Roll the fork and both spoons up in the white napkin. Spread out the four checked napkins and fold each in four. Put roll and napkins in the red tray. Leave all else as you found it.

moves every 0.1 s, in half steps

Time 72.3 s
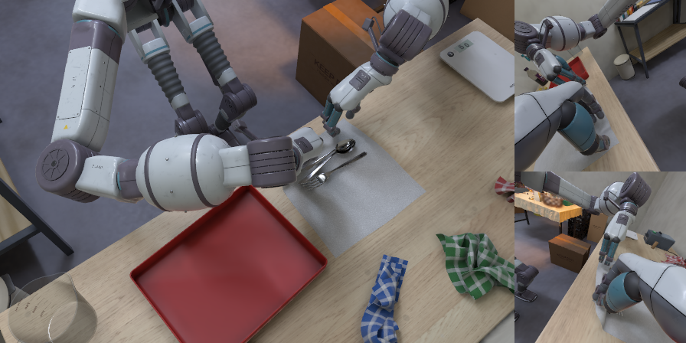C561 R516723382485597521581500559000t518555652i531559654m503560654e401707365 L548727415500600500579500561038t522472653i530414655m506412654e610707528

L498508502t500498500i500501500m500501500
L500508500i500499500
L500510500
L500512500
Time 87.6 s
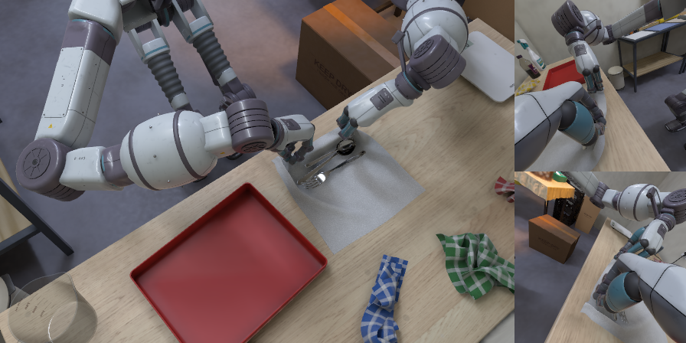C561 R516728390500600501586500552000t518554652i530561655m504558654e389709367 L553723408485597521581500559000t522445649i529433653m506433653e607707513

R507484487511496507500 L502500496502500500500
R512482483517494512500t503498501i499500500m502505501 L502498496504500502500
R514482479519492514500i500503500m502506501 L505498494506500505500
R516484477523492514500i500502500 L505498494
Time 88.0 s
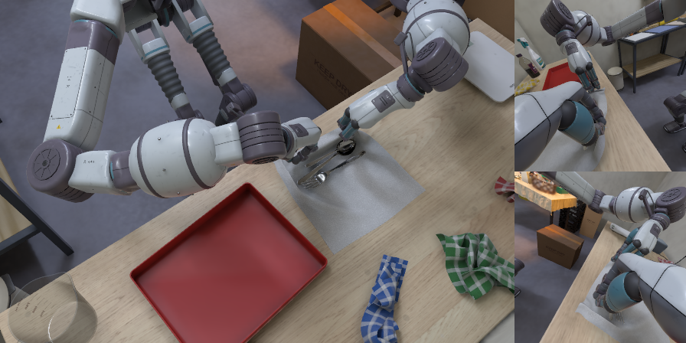C561 R517724387492599512583500555000t519551653i530563655m505562654e397708366 L553723407483596523581500559000t522445649i529433653m506433653e606707511

R516488475523494516500 L507498493506498503500
R516492477523496516500 L505498492506500505500
R514494477521496514500t502501499i500504500 L505498492508500505500
R514498477519498514500e540492498 L509500489509500507500
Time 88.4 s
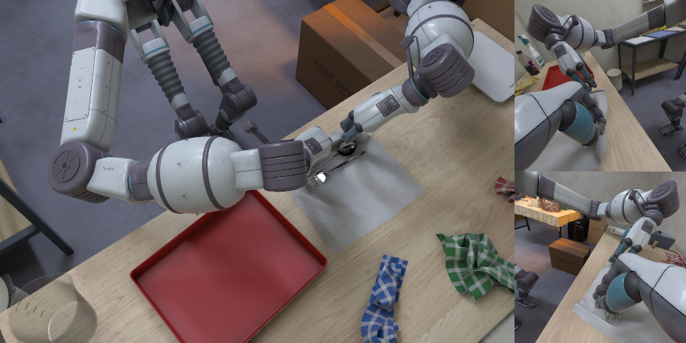C561 R520722382482594528581499558000t518549654i530561654m506564655e407709365 L554722406480594527581500559000t522445649i529433653m506433653e605707508

R516500475517498514500 L511498485511500509500
R519502474517500514500t503503499i501503500 L516500479515500511500
R521502474519500514500t503504499i501503500 L516502475517500512500
R519500474517500514500i501503500m500499499 L518502476519500512500
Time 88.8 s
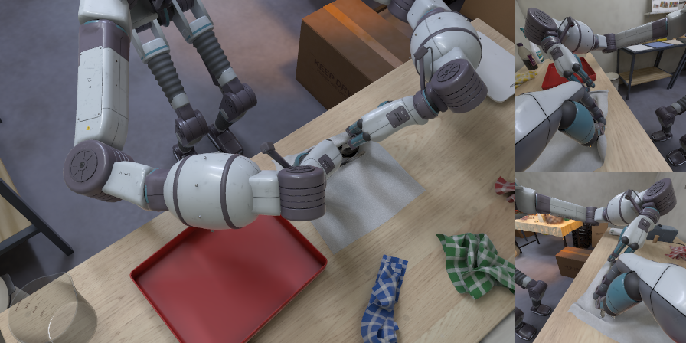C561 R523722378473587540581499558000t518549653i530561654m506564655e416708365 L557722402473589537581500559000t522445649i529433653m506433653e603707501

R516502477515500513500 L516502475519500512500
R514502483511500509500i500504500m500499500 L514502481515500511500
R509502487507500507500t502504499i500504500 L511502485511500509500
R505500492504500504500t502503499i500504500 L507500493
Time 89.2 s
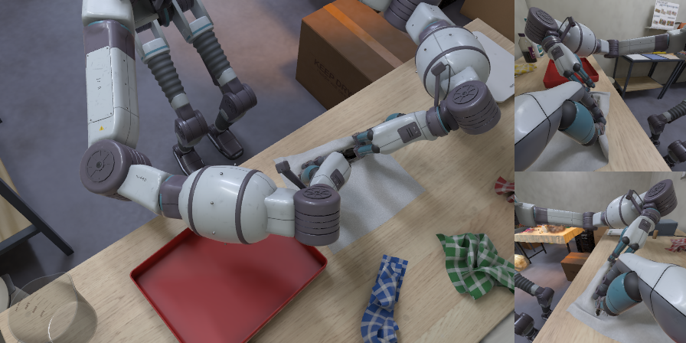C561 R526722374467581548581499558000t518549653i530560654m506564654e424708366 L560722398466582546581500559000t522445649i529433653m506433653e600707494

Ri501504500 L500500496502500500500
Ri501504500
Ri501504500
Ri501504500
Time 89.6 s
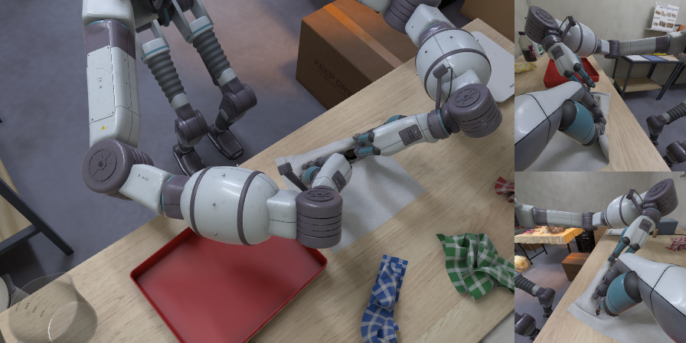C561 R526722374466581548581500558000t518549653i531560654m506564654e424707366 L560722398465581547581500559000t522445649i529433653m506433653e599707493

Ri501505500 L502500500
hold
Ri500503500
Rt501503499i500501500
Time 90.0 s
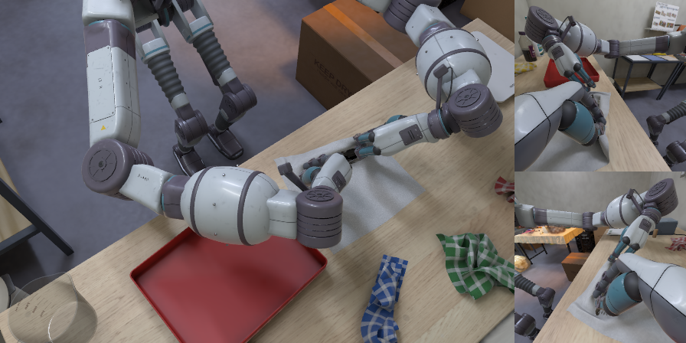C561 R526722374466581548581500558000t519550653i532564654m506564655e424707366 L560722398466581547581500559000t522445649i529433653m506433653e599707493

R500500502m500500499
R495500508492504495500t500493501i501508501m500509501
R490498517485508491500t500477502i500521502m500523501
R484496525479510488500t501469501i500532501m500528501
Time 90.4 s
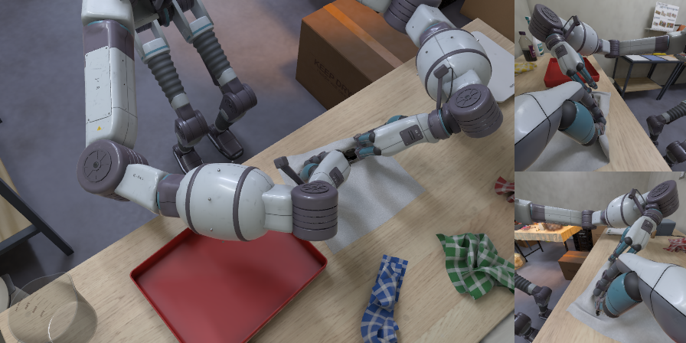C561 R525722375469584545583500556011t519543653i532574656m506574655e420707365 L560722398465581547581500559000t522445649i529433653m506433653e600707493

R483496531475512486500i499523499m500518499e432494494
R483496533473514483500i499512498m500512499e426490495
R481496532473514483500i499503499
R481496532473514485500
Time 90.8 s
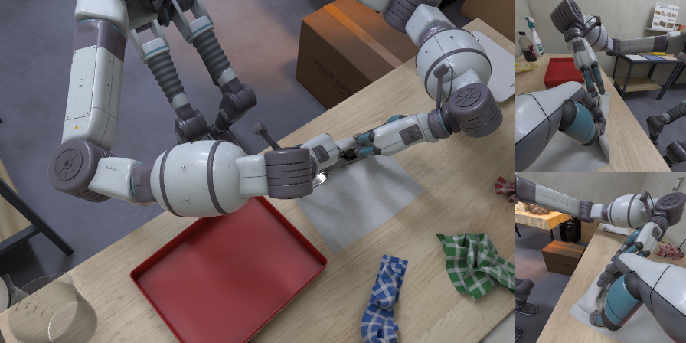C561 R522722381482594529588502548056t520520653i531597655m506595654e406706365 L560722398465581547581500559000t522445649i529433653m506433653e599707493

R483498531475514486500t501500500i499499500
R485498529477514488500i499499500
R488502525481512490500
R490506523483510490500
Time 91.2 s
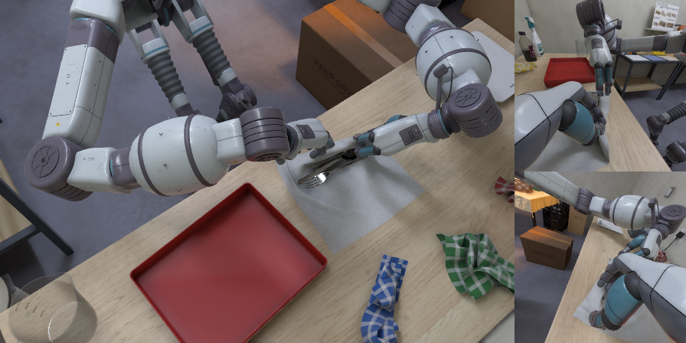C561 R520722386492599514592502539057t521519653i530596655m506596654e396705365 L560722398465581547581500559000t522445649i529433653m506433653e599707493

R490512521485510493500
R490516521484510495500
R492518517486510495500
R495516514490506495500
